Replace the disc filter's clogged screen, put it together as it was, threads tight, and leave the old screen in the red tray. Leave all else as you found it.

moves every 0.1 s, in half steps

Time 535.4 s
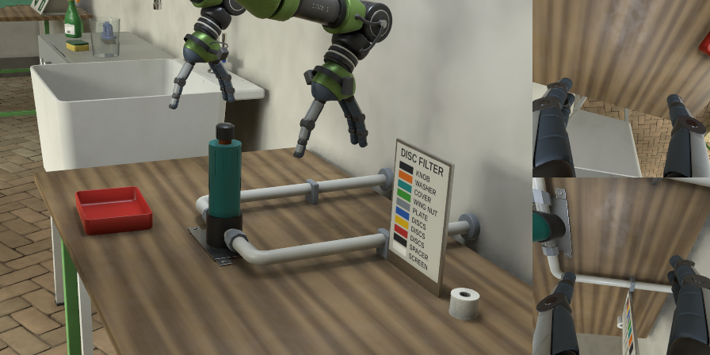C518 R533599609500600500580500560126t500425646i512574647m488574647e482512571 L467599697500600500420500440126t500575645i512426647m488426647e416512659

R498498498t500501500i500499500m500499500 L498498498t500499500i500501500m500501500
R498498496500506500500t500509500i500491500m500491500 L498500496502504498500t500491500i500509500m500509500
R500502492500514498500t500512500i500488500m500488500 L496504492506512496500t500488500i500512500m500512500
R501506486500526498500t500511500i500489500m500489500 L495510488510522492500t500489500i500511500m500511500
R505510480500536498500t500510499i500490499m500490499 L493514484513532489500t500489500i500511500m500511500
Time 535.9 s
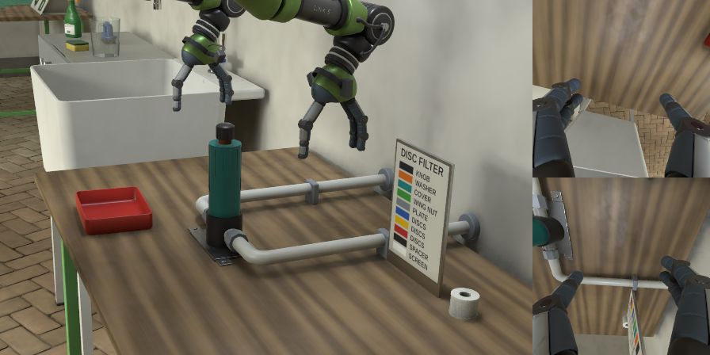C518 R534600608501600499585500552107t500437646i512561647m488561647e482513570 L467600696503600503415504447108t500563646i512438647m488438647e414515656

R507510476500544498500t500511500i500489500m500489500 L493514480515538487500t500489500i500511500m500511500
R509512476500546498500t500511500i500489500m500489500 L493514478515542487500t500497500i500500499m500500499
R507510476498548498500t500512500i500488500m500488500 L493512478515542487500t500491501i500507501m500507501
R509510476498548498500t500502500i500500499m500500499 L491510478515544487500t500497500i500503500m500503500
R507506476498548500500t500509500i500493500m500493500 L489506477515544487500i500505500m500505500
